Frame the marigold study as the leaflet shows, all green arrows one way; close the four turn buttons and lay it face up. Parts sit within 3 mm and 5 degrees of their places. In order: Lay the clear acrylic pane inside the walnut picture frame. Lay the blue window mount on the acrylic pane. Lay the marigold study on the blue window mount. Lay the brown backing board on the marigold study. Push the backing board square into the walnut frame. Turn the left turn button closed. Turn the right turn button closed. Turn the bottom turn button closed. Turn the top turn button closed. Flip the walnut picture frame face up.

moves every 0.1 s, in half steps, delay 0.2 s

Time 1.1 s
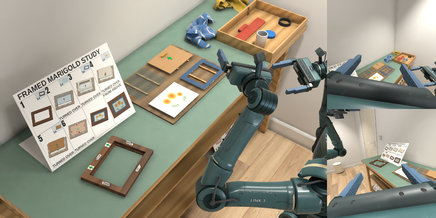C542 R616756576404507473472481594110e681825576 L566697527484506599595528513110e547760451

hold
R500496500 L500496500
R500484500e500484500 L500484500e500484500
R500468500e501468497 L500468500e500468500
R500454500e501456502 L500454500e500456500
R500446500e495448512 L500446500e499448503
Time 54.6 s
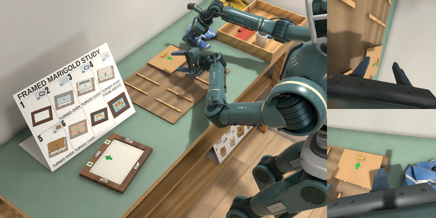C542 R539801701444582511520500598000e639765667 L527798655426541554467409525064e564776550

L500500500500500500500
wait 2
R490520491 L498504501
R478542482 L497508503
R478550481 L497512503
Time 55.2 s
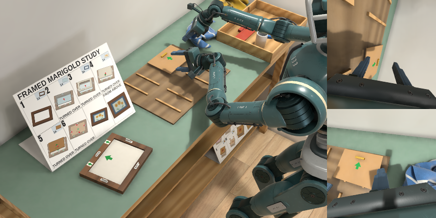C542 R539801701444582511520500598000e639765667 L526798655426541554467409524064e564776550

R484544485502500499500 L497512503
R491532493 L497510503501500502500
R497524497 L495508504
R500516500 L493506505
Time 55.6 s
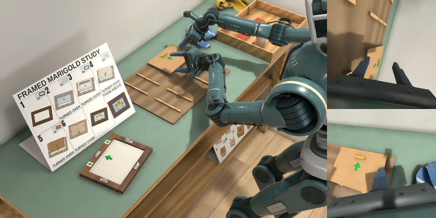C542 R535810697444582512520500598000e636768664 L526800656426541554467409524064e565776551

R500512500 L489506506
R500510500500500500500 L485508510
L480510514
L482510515
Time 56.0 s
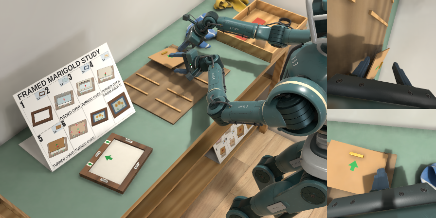C542 R535812697444582512520499598000e635769663 L524801657426540554468408524064e566775552

L483510513
L486508509
R500508500 L490506508
R500500500
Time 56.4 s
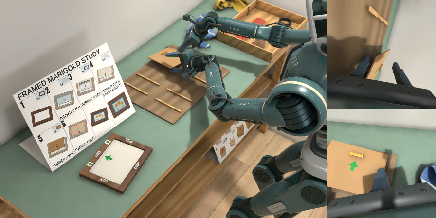C542 R535812697443581512520499598000e636769663 L520803660426540554468408524064e567773556

R503486501 L498502501500500500460
R511462507e510496509 L500498500502500499460
R520442514 L502496499500500500460
R523446517 L502494499
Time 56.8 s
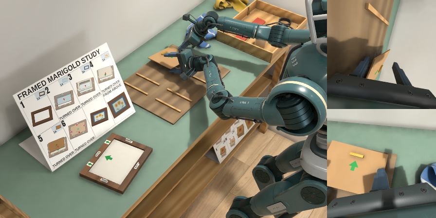C542 R535812697444582512520499598000e636768664 L519804661426540554468408524064e568772557

R519460512 L503492497500500500500
R511482507 L503490497
L503490497500500500460
L502492499500500500460
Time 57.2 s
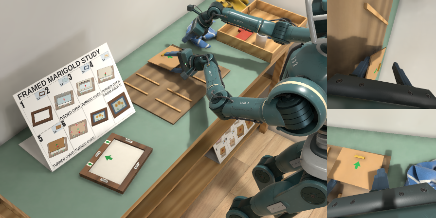C542 R539801700444582512520499598000e640766667 L520803660426540554468408524061e567773556

L502496499500500500460
L502498499500500500466
hold
hold
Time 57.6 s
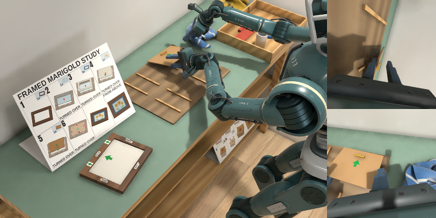C542 R539801700444582512520499598000e640766667 L520801660426540554468408524025e567773555

hold
hold
hold
L501488485e482500481
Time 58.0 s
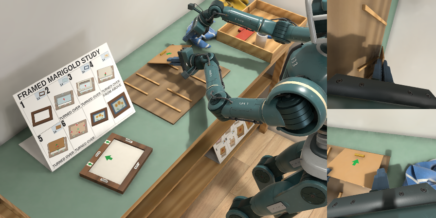C542 R539801700444582512520499598000e640766667 L520802660426540554468408524003e567773555

L503476463
L507464433
L512456412
L514454394501498497500
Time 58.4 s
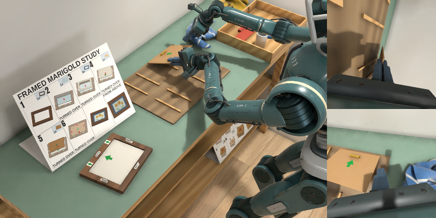C542 R539801700444582512520499598000e640766667 L521798655426540554468408524003e563774551

L516458383500496496500
L518468378499496496500
L519474373499494496500e474508397
L515480375500494496500
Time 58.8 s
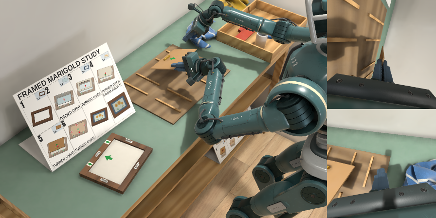C542 R539801700444582512520499598000e640766667 L524789632426542553466409524003e554778532

L510486374500494496500
L500490370500494496500
L488492370500496496500
L474494375500496496500
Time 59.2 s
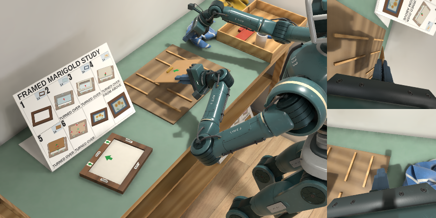C542 R539801700444582512520499598000e640766667 L527785605426544551462410523003e550780509

L463496377499494496500
L449498382499494496500e510434372
L439500384500496496500
L434500388500496496500
